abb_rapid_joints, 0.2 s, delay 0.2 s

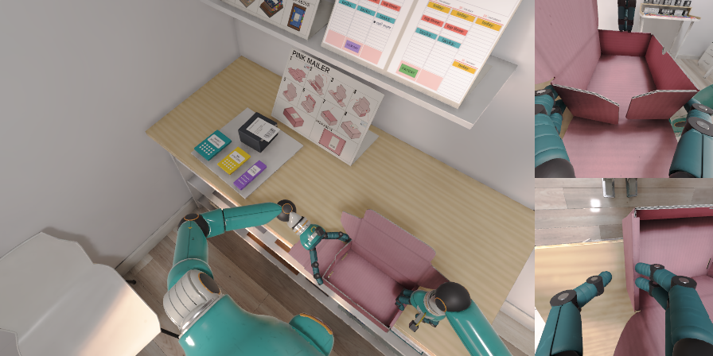R joints 65 57 -51 114 79 -87 -23, 422 -147 84, 0 18 -98, 1 98 18, 32, tips 0 -25 145, 12 23 146, -12 23 146. L joints 37 54 -40 93 126 -54 4, 422 100 43, -2 -93 -37, -100 1 1, 126, tips 0 90 136, 12 -88 137, -12 -87 139. Torso joints 461. Base. Camera 33 -82 1190, 36 42 -84, 66 -75 -9
T_ROB_R: MoveAbsJ [64.7,56.9,-50.7,114.2,78.5,-87.0,-23.4], vmax, fine, tool0;
T_ROB_R: g_MoveTo 31.6;
T_ROB_R: Set_thumb [0.0,-25.4,145.1];
T_ROB_R: Set_index [11.5,23.3,145.6];
T_ROB_R: Set_middle [-11.5,23.3,145.6];
T_ROB_L: MoveAbsJ [37.1,53.7,-40.0,93.5,126.3,-53.5,4.2], vmax, fine, tool0;
T_ROB_L: g_MoveTo 126.1;
T_ROB_L: Set_thumb [0.0,89.6,136.4];
T_ROB_L: Set_index [11.5,-88.0,137.4];
T_ROB_L: Set_middle [-11.5,-86.6,139.2];
Set_torso [460.5];
Set_base [0.0,0.0,0.0];

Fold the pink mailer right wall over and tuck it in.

T_ROB_R: MoveAbsJ [64.1,56.6,-51.3,113.7,77.8,-86.7,-23.3], vmax, fine, tool0;
T_ROB_R: g_MoveTo 33.1;
T_ROB_R: Set_thumb [0.0,-25.5,145.1];
T_ROB_R: Set_index [11.5,24.0,146.6];
T_ROB_R: Set_middle [-11.5,23.9,146.6];
T_ROB_L: MoveAbsJ [37.3,53.8,-39.9,93.6,126.3,-53.5,4.3], vmax, fine, tool0;
T_ROB_L: Set_thumb [0.0,90.0,135.8];
T_ROB_L: Set_index [11.5,-88.7,137.1];
T_ROB_L: Set_middle [-11.5,-88.2,138.0];
Set_torso [459.5];
Set_base [-0.1,0.0,0.0];
